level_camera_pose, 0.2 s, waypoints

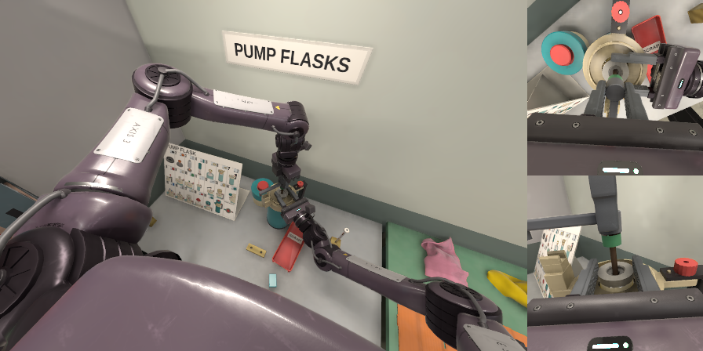R 77 603 407, -48 -2 88, 88 0 48, 47. L 75 540 409, 1 100 0, 48 0 -88, 25. Camera 845, 0 77 64, 100 0 0
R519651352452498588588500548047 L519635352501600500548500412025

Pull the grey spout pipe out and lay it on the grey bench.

R519653351452500588588500548039 L519631352500600500548500412017
